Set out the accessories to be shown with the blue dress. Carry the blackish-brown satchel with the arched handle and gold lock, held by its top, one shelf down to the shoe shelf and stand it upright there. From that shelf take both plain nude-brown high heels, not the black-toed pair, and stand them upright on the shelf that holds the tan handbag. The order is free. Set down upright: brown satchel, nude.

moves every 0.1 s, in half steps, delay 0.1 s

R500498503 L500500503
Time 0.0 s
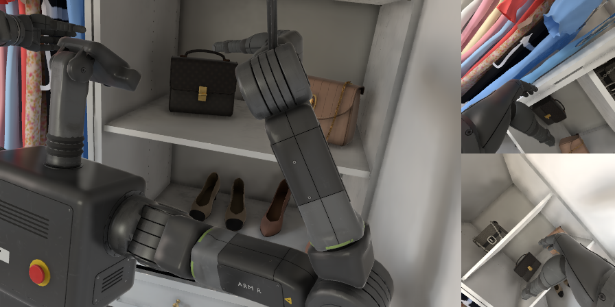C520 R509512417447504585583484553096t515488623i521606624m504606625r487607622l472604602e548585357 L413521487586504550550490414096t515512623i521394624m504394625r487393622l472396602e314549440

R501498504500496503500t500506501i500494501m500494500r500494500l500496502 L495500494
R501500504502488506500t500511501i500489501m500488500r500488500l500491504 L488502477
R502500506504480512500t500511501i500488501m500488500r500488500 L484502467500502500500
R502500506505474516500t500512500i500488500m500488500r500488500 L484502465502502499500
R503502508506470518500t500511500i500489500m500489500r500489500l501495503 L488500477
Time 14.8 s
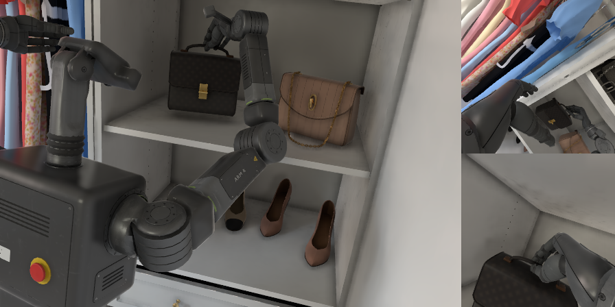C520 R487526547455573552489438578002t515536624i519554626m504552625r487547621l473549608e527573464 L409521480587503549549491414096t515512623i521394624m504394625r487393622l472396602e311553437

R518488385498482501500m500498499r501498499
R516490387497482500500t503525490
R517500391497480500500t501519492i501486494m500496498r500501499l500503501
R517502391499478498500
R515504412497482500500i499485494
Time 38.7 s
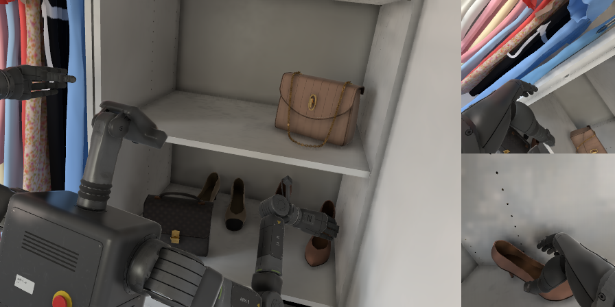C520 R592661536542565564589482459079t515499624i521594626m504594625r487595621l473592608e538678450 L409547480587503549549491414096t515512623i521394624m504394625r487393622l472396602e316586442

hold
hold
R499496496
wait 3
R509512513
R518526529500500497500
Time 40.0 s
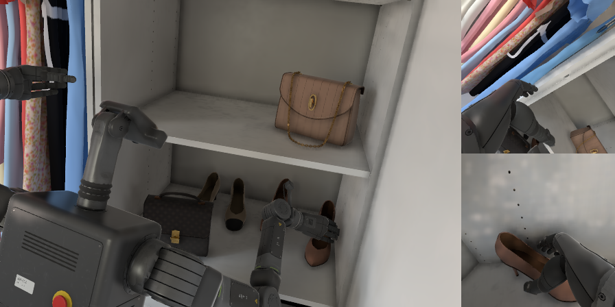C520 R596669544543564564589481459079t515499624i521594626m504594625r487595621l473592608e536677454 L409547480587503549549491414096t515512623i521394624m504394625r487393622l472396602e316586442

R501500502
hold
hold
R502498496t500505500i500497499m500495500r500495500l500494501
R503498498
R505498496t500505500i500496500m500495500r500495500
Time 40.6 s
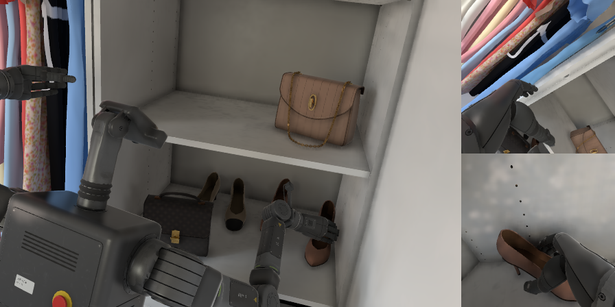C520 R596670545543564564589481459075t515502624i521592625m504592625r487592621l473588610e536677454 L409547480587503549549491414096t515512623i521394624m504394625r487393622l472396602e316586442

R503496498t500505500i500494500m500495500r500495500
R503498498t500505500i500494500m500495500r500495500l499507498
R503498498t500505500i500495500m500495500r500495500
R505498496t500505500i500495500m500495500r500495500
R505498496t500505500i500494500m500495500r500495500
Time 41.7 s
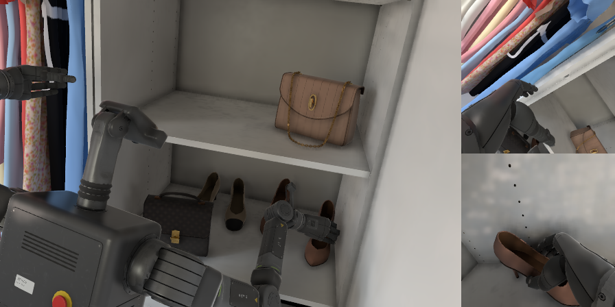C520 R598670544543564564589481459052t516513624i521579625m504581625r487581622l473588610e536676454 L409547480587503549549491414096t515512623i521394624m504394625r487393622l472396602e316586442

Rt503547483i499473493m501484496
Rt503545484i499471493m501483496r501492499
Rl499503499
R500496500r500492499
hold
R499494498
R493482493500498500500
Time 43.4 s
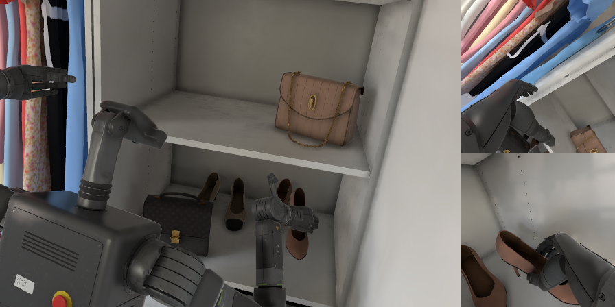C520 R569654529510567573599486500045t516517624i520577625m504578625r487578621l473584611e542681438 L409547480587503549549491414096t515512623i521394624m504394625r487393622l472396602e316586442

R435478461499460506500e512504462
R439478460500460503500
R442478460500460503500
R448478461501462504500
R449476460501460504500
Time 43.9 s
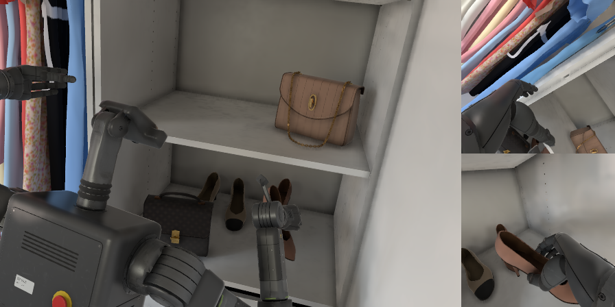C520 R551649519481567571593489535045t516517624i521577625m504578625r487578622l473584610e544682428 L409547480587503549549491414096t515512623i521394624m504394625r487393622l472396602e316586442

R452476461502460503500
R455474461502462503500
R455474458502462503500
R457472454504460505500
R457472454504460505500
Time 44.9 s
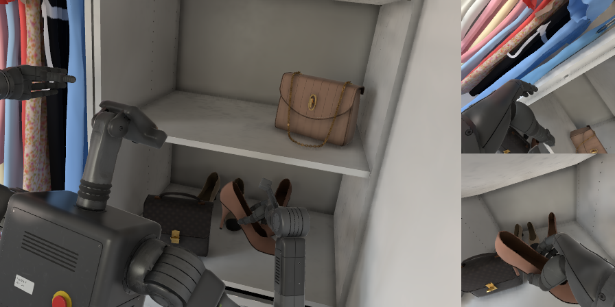C520 R525635494433560544549490587045t516517624i521577625m504578625r487578622l473585610e547681419 L409547480587503549549491414096t515512623i521394624m504394625r487393622l472396602e316586442

R458460434507464513500e499498513
R458460432507462513500e507494493
R460458430507464513500e512486476
R462460434505470514500e509490486
R469464443505476514500
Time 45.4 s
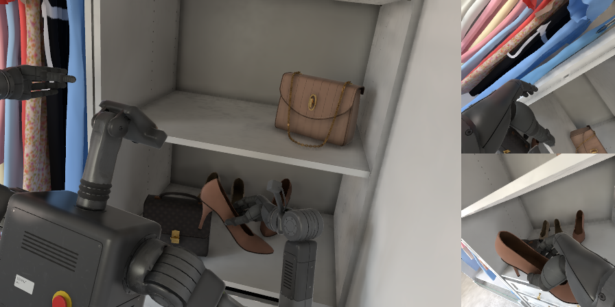C520 R514625476417550522519488597045t516517624i521577625m504578625r487578622l473585610e549679418 L409547480587503549549491414096t515512623i521394624m504394625r487393622l472396602e316586442

R478474459503482510500
R488484479
R495494494500496503500
hold
hold
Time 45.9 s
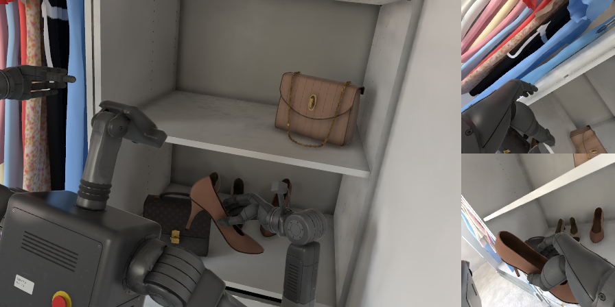C520 R508619466411544512507487599045t516517624i521577625m504578625r487578622l473585610e549679418 L409547480587503549549491414096t515512623i521394624m504394625r487393622l472396602e316586442

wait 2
R498496501
hold
R500498503
hold
R498498501
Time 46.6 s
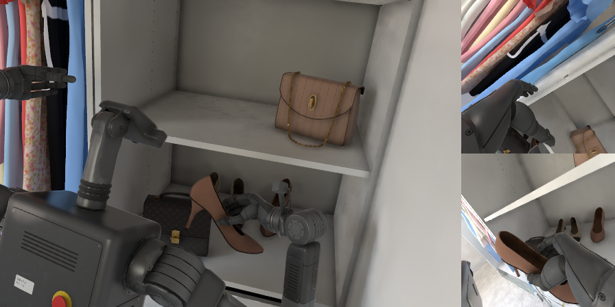C520 R508619466411543512506487599045t516517624i521577625m504578625r487578622l473586610e549679418 L409547480587503549549491414096t515512623i521394624m504394625r487393622l472396602e316586442

hold
R499494498 L499496498
R498484497e506478474 L496486495e497490490
R498470497502500499500e504460455 L495474494502500499500e493474483
R496458495e497446451 L493460490e488458477
R496452495502500499500e496440456 L495454494e490448475
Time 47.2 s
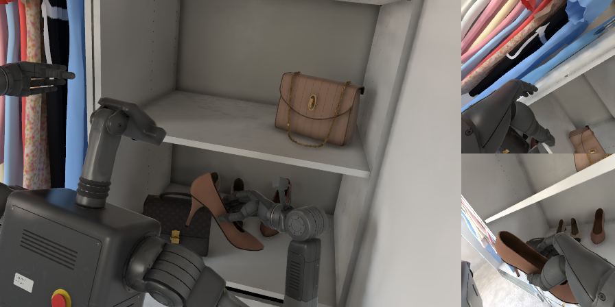C520 R508616466411544512506486599045t516517624i521577625m504578625r487578622l473586610e550674413 L409544479587502549549491414096t515512623i521394624m504394625r487393622l472396602e316584440

R499444498e501432460 L496446498500500500500e494442475
R500446500e501434467 L498448501e494442477
R501452502e496442474 L500454503e493446480
R500458503e494450478 L500460503e494448482
R500456503e495448479 L500458503e494448482
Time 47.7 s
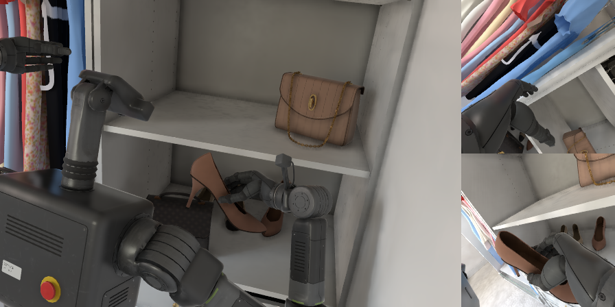C520 R508603465411544512506485599045t516517624i521577625m504578625r487578622l473586610e550658404 L408531477587502549549491413096t515512623i521394624m504394625r487393622l472396602e314569434

R500456503e495448479 L500456503e494448482
R500460503e493452480 L501460504e495448484
R500460503e494452482 L501460504e494448485
R501458504e494450482 L501460504e497448485
R501460504e495450484 L499460506e497450485
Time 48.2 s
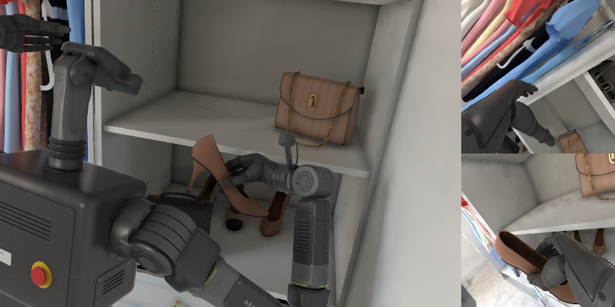C520 R507592465411544512506485599045t516517624i521577625m504578625r487578622l473586610e548644398 L409519477587502549549492413096t515512623i521394624m504394625r487393622l472396602e312555429

R502458503e498450484 L500458507e497448485
R501458504e498448484 L500458507e498448487
R501460504e497450485 L502460506e498448487
R501462504498500501500e498450484 L502462506498500501500e497450490
R501462504e500450483 L500462507e498452491
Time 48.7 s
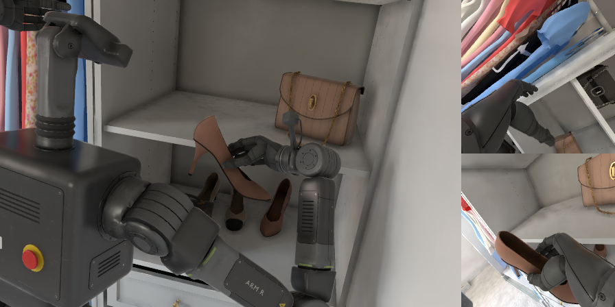C520 R508581465411544512506485599045t516517624i521577625m504578625r487578622l473586610e547630394 L409508478587502549549491413096t515512623i521394624m504394625r487393622l472396602e311541425

R501466504e497454482 L502466509e496454491
R501478504e493464480 L502480509e496462491
R501492504e497480485 L500492507
hold
hold
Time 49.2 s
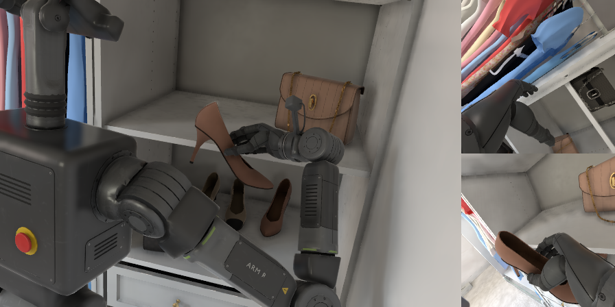C520 R508574466411544512506486599045t516517624i521577625m504578625r487578622l473586610e546620390 L409502479587503549549491414096t515512623i521394624m504394625r487393622l472396602e311531423

hold
hold
R499474506498498501500
R498448511500496503500
R497424522
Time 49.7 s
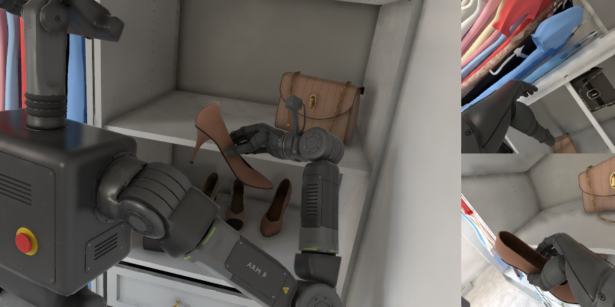C520 R508573466410543511505487599045t516517624i521577625m504578625r487578622l473586610e547619390 L409502479587503549549491414096t515512623i521394624m504394625r487393622l472396602e311531424

R496412535503500500500
R497408550503508498500
R499416563502516496500
R502428573500526493500
R502444580500534490500
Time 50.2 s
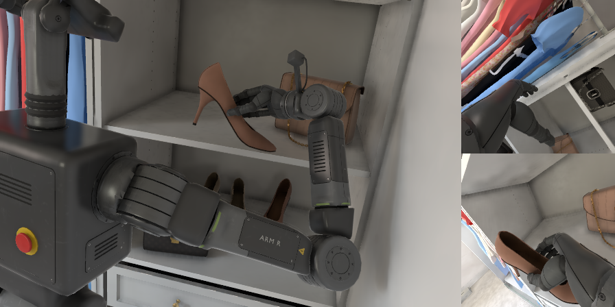C520 R508551476411544515509485598045t516517624i521577625m504578625r487578622l473586610e555601404 L409502479587503549550491414096t515512623i521394624m504394625r487393622l472396602e311531423

R502462580500538490500
R504476576498538491500
R505486574497538490500
R502492570497538490500
R503498568496538491500
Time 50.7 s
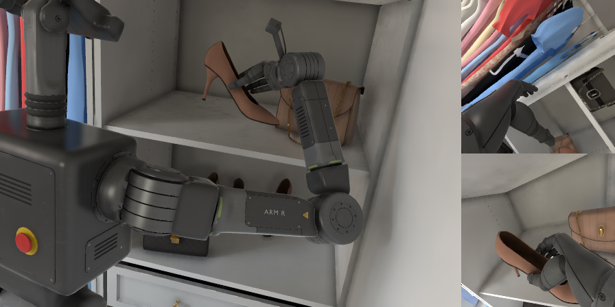C520 R509543497425552540538485591045t516517624i521577625m504578625r487578622l473586610e556587416 L409502479587503549550491414096t515512623i521394624m504394625r487393622l472396602e311531423

R501504566495538494500
R500506564495538494500
R501508562497538492500
R502508560498538494500
R501512559496538495500
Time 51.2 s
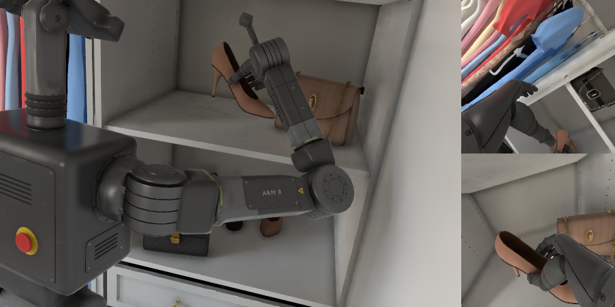C520 R510544515446559560566484574045t516517624i521577625m504578625r487578622l473586610e553580427 L409502479587503549550491414096t515512623i521394624m504394625r487393622l472396602e311531423

R499516556496538495500
R500518554496538495500
R499520553496538495500
R499524553498538497500
R500530550498536497500
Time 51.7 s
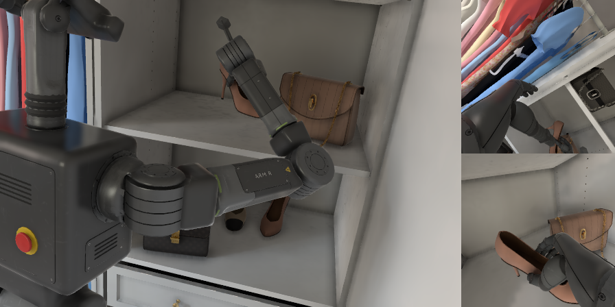C520 R512549530473563573587483547045t516517624i521577625m504578625r487578622l473586610e545575441 L409502479587503549549491414096t515512623i521394624m504394625r487393622l472396602e311531423

R500538547496536498500
R500542540499532498500
R499544533499526498500
R501542522499518498500
R501536512500510500500
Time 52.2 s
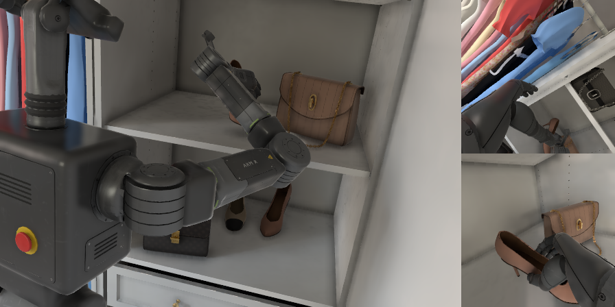C520 R512559542497564577596482520045t516517624i521577625m504578625r487578622l473586610e536575453 L409502480587503549549491414096t515512623i521394624m504394625r487393622l472396602e311531423

R501528504500504500500
R501520502500502500500
R500512500
hold
hold
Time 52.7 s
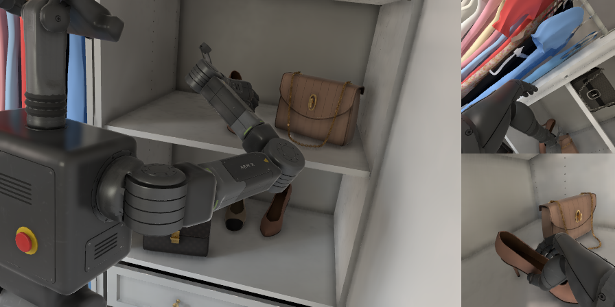C520 R512566544501564577597481514045t516517624i521577625m504578625r487578622l473586610e535579454 L409502480587503549549491414096t515512623i521394624m504394625r487393622l472396602e311531423

R503500500
Rt501534490i500480496m500490498r500494499
Rt500512498i500493499m500497499r500498500l500501500
Rt500499500i500501500m500501500r500501500
Rt500499500i500501500m500501500r500501500l500501500
Rt500499500i500502500m500502500r500502500l500502499
Ri500502500m500502500r500502500l500503499
Rt500496500i500506500m500506500r500506500l500506498
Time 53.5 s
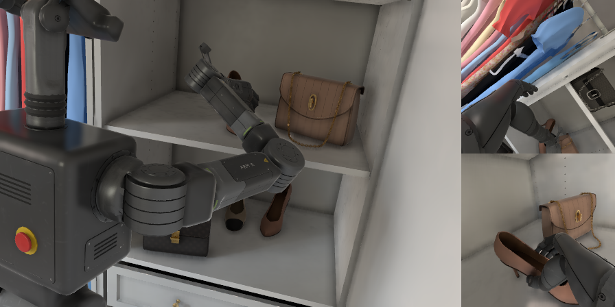C520 R512566544501564577597481514052t516512624i521579625m504580625r487580622l473587610e535579454 L409502480587503549549491414096t515512623i521394624m504394625r487393622l472396602e311531423

Rt500491500i500512500m500511500r500512500l499511496
Rt500488500i500511500m500511500r500511500l500509497
Rt500493500i500506500m500506500r500506500l499508496
Rt500499500i500501500m501500500r500500499l500504498
Ri500499500m500498500r500498500l500501499
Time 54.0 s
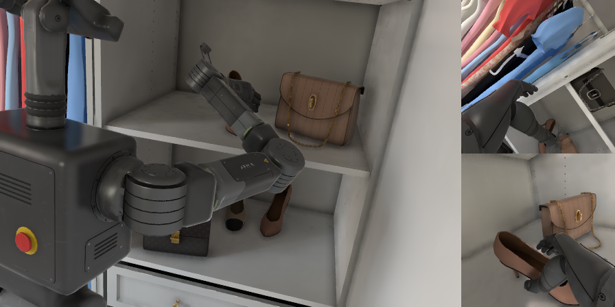C520 R512566544501564577597481514075t516502624i521591626m504592625r487592622l473597606e535579454 L409502480587503549549491414096t515512623i521394624m504394625r487393622l472396602e311531423

R502498499r500499500l500498501
R504488489l500497502e508490491
R508476474e513484488
R508464457499496506500l500496502e522486479
R506456444499490513500l500496502e525490474
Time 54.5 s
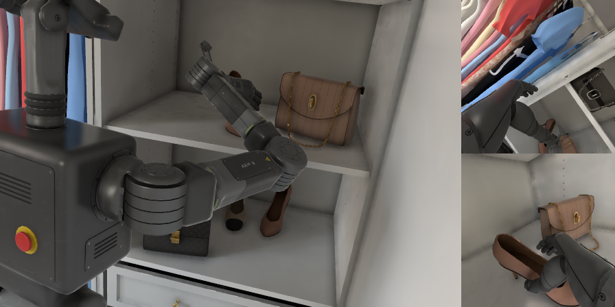C520 R513564541501564577597481514072t515503624i521590625m504590625r487590622l472597606e536577453 L409502480587503549549491414096t515512623i521394624m504394625r487393622l472396602e311531423

R499452438501482519500l500496502e528492467
R492460442501476524500e526502468
R488468447499474528500e523502471
R486474453496474528500e519504476
R484476457496474528500e522494469
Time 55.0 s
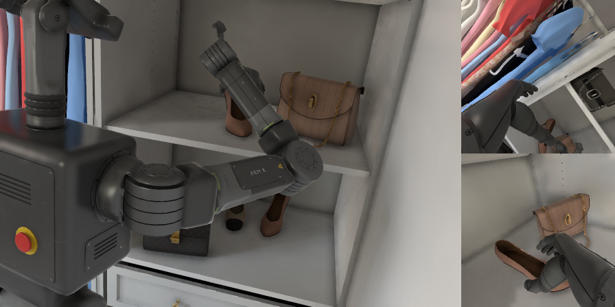C520 R510553526477562575595499531072t515503624i521590625m504590625r487590622l472592608e543576445 L409502479587503549549491413096t515512623i521394624m504394625r487393622l472396602e311531423

R482480461495474526500e522492469
R482482459495472524500e519500471
R481486457494470522500
R480488455493468520500
R478492457493466518500
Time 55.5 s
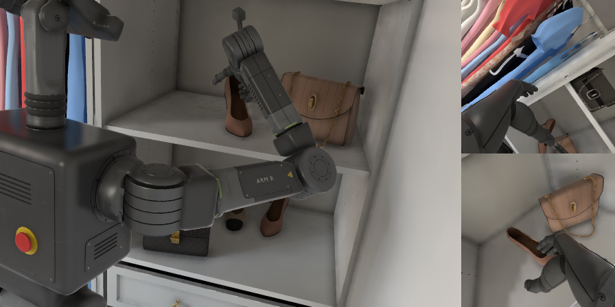C520 R504548513445556562582522553071t515504624i521590625m504590625r487590622l472592608e548576438 L409502479587503549549491413096t515512623i521394624m504394625r487393622l472396602e311531423

R478496457493466515500
R477500455494464512500
R477502455496464511500
R477504455498462507500
R477508455499462506500
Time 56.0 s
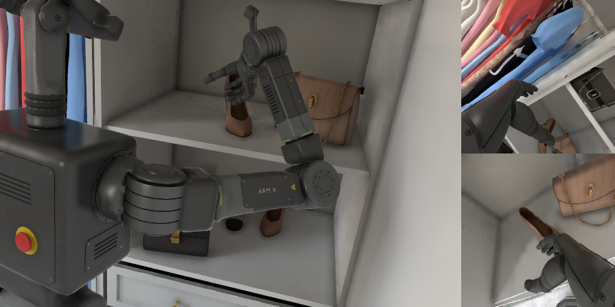C520 R497547500422550538558535574071t515504624i521590625m504590625r487590622l472592608e549581434 L409502479587503549549491413096t515512623i521394624m504394625r487393622l472396602e311531423

R477510455501462504500
R477512455502462503500
R478514457503462500500
R478516457506462501500
R478518459507462500500
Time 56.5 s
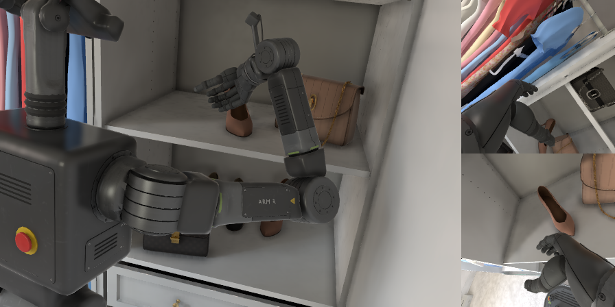C520 R490550486412547509528535589071t515504624i521590625m504590625r487590622l472592608e550588432 L409502479587503549549491413096t515512623i521394624m504394625r487393622l472396602e311531423

R478520459508462501500
R478520459508464501500
R482520461510466500500
R485518466511468502500e494528495
R485516473508474501500e499520488
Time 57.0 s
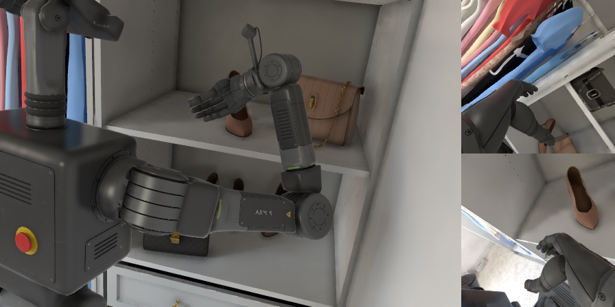C520 R484555473413547484497527596071t515504624i521590625m504590625r487590622l472592608e548597432 L409502479587503549549491413096t515512623i521394624m504394625r487393622l472396602e311531423

R491510482506482501500e503510488
R496504491e504504492
Re502502496
R501500504500500500500
hold
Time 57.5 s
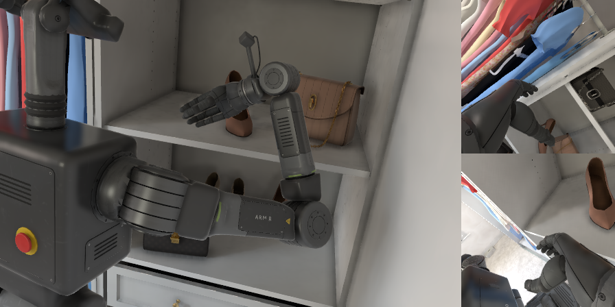C520 R482557468416547474483522596071t515504624i521590625m504590625r487590622l472592608e548600429 L409502479587503549549491414096t515512623i521394624m504394625r487393622l472396602e311531423

hold
R501500502
hold
R501502502 L502502503
R501510504e508506494 L504510505498500501500e502510506
R502522506498500501500e514514489 L502522506e502524509
R502534506e516526491 L502534506e503538510
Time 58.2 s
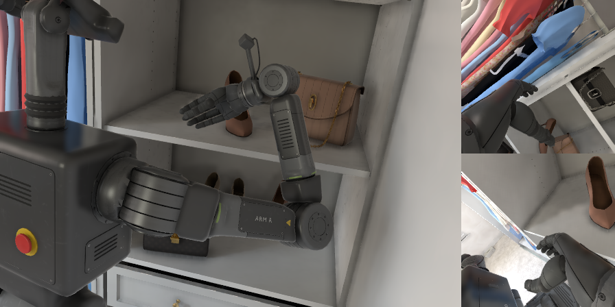C520 R482559468416547474483522596071t515504624i521590625m504590625r487590622l472592608e548601429 L409504480587503549549491414096t515512623i521394624m504394625r487393622l472396602e311532424

R502542503e514534492 L502540506e501546512
R502552503e516544491 L502550506e501552514
R501552504e514544492 L502552506497500500500e501552514
R501548504e513542498 L504548505e502550513
R501542504e512538503 L502542503e504550512
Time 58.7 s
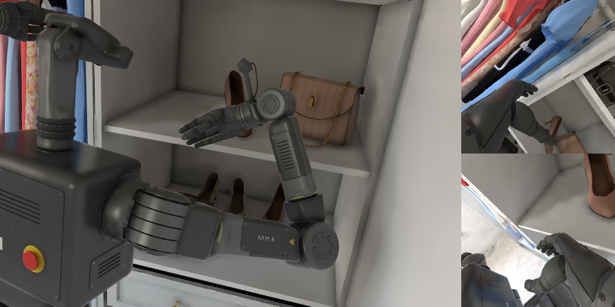C520 R482572469416547474483522596071t515504624i521590625m504590625r487590622l472592608e552611426 L410516481587504549549490414096t515512623i521394624m504394625r487393622l472396602e311544427

R502540503498500501500e512538506 L501540504e503550515
R501538502e513538508 L501538504e505550516
R501538502e513538508 L501538504e505550516
R500542503e512540506 L501542504e505552516
R500540503e513538508 L502540503e505550516
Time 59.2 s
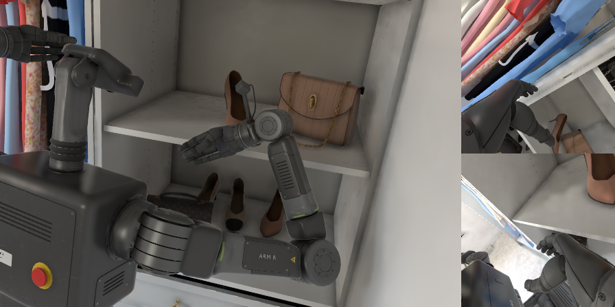C520 R482583469415546473482523596071t515504624i521590625m504590625r487590622l472592608e556621427 L410527481587504549550490414096t515512623i521394624m504394625r487393622l472396602e312557431

R501542502e513540508 L501540502e506552515
R501542502e514540509 L501542502e507554517
R501540502e514540512 L501540502e507556520
R500540500e515540514 L500540500e507556520
R500542500e514540512 L498542501e509556519
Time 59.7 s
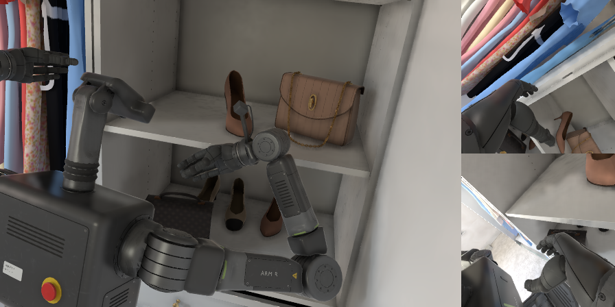C520 R483595470415546473483523596071t515504624i521590625m504590625r487590622l472592608e559632430 L410539482587504549550490414096t515512623i521394624m504394625r487393622l472396602e314572436

R500542500e515540511 L499542498e507556517
R499538498e515536514 L499538498e509556516
R498536497e516534515 L498536497e510556517
R498530497e516528518 L496532495e512554516
R498520497502498499500e514520517 L497522492502500499500e511546512
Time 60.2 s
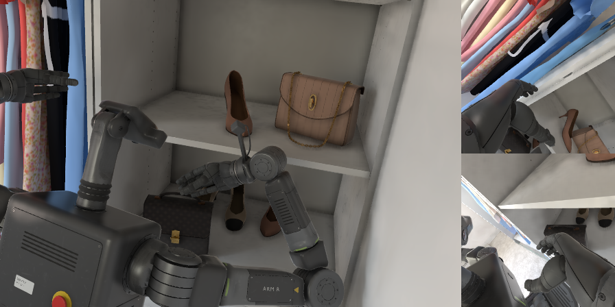C520 R482606469415546473483523596071t515504624i521590625m504590625r487590622l472592608e564643433 L410550481587504549549490414096t515512623i521394624m504394625r487393622l472396602e316587441

R496508495e509506509 L496510491e506528505
R497498495 L494500492503500500500e502510499
Le499502498
hold
L501502502
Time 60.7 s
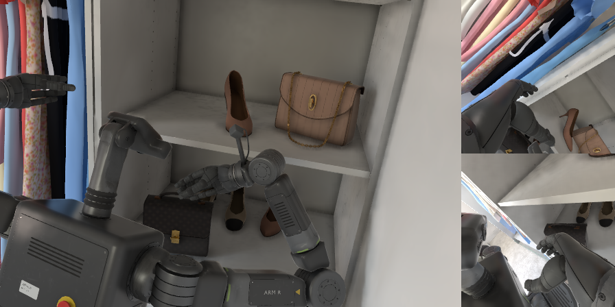C520 R482607468416547473482522596071t515504624i521590625m504590625r487590622l472592608e566644435 L409551479587503549549491414096t515512623i521394624m504394625r487393622l472396602e318594442

hold
R500502503504500502500t500495500i500505500m500505500r500505500l500504498
R496508508511496502500t500489500i500511500m500511500r500511500l500509496
R496514518518494504500t500489500m500512500l500509496
R494522526526492509500i500507500r500508500
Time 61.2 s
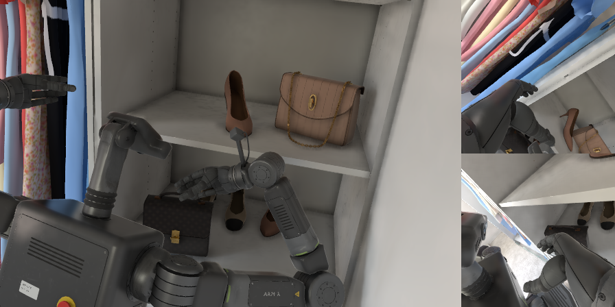C520 R481608470416548474480517596087t515496625i521598626m504597626r487598622l472598606e565646435 L409552479587503549549491414096t515512623i521394624m504394625r487393622l472396602e318594442

R498528536531490509500m500503500r500503500
R503532542534490510500
R511536553534494510500
R519544565536500509500
R532548573533508506500
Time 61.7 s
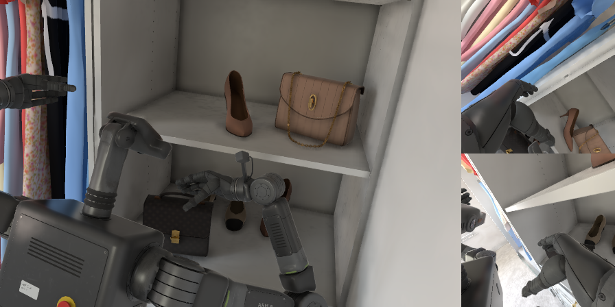C520 R483617482413546482473486595096t515492624i521602625m504602625r487603622l472601604e560664437 L409552480587503549549491414096t515512623i521394624m504394625r487393622l472396602e318594442

R545548576526516501500
R554544575517522496500
R560542573508530494500
R563540571501534492500
R561534565496536491500
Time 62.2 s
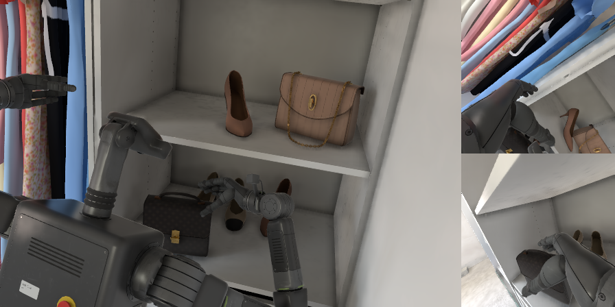C520 R496629503413549507491470595096t515492624i521602625m504602625r487603622l472601604e554677433 L409552480587503549549491414096t515512623i521394624m504394625r487393622l472396602e318594442

R556528558494538492500
R554524552491538491500
R553522550490536493500
R551520547489536495500
R549520544488538497500
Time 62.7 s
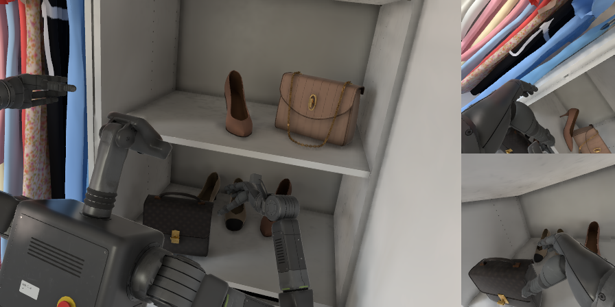C520 R512637519423557530520477595096t515492624i521602625m504602625r487603622l472601604e557674429 L409552480587503549549491414096t515512623i521394624m504394625r487393622l472396602e318594442

R547516542488538497500
R546514541486536498500
R544514540487536499500
R541516537488536501500
R540516538488538501500
